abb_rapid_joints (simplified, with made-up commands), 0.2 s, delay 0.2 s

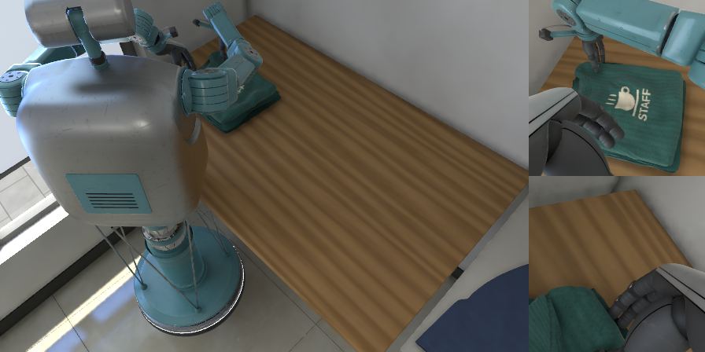R joints 68 14 -51 55 31 -84 59, 641 -193 863, -23 13 -97, 84 -48 -26, 38, tips 15 20 125, 21 73 125, 4 74 125. L joints 86 3 -74 118 63 -95 115, 320 -123 1042, -34 -38 -86, -94 8 34, 50, tips 15 -14 124, 21 -79 125, 4 -79 125. Torso joints 303. Base. Camera -694 -447 1888, 59 7 -80, 4 -100 -6
T_ROB_R: MoveAbsJ [68.1,14.5,-51.4,54.9,30.7,-83.9,58.6], v10, fine, tool0;
T_ROB_R: g_MoveTo 38.0;
T_ROB_R: Set_thumb [15.2,20.4,124.7];
T_ROB_R: Set_index [20.9,73.3,125.3];
T_ROB_R: Set_middle [3.9,73.5,125.1];
T_ROB_L: MoveAbsJ [86.3,2.7,-73.9,117.8,63.1,-95.2,115.0], v10, fine, tool0;
T_ROB_L: g_MoveTo 49.9;
T_ROB_L: Set_thumb [15.0,-14.1,124.4];
T_ROB_L: Set_index [20.8,-79.0,125.0];
T_ROB_L: Set_middle [4.4,-79.0,125.2];
Set_torso [302.5];
Set_base [0.0,0.0,0.0];

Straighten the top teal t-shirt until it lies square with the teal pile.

T_ROB_R: MoveAbsJ [68.0,14.4,-51.4,54.8,30.7,-83.8,58.6], v10, fine, tool0;
T_ROB_R: g_MoveTo 25.2;
T_ROB_R: Set_thumb [15.3,28.2,124.8];
T_ROB_R: Set_index [20.9,67.0,125.3];
T_ROB_R: Set_middle [3.9,67.2,125.1];
T_ROB_L: g_MoveTo 50.0;
T_ROB_L: Set_thumb [15.3,-13.9,124.1];
T_ROB_L: Set_index [20.7,-79.2,125.0];
T_ROB_L: Set_middle [4.4,-79.2,125.5];
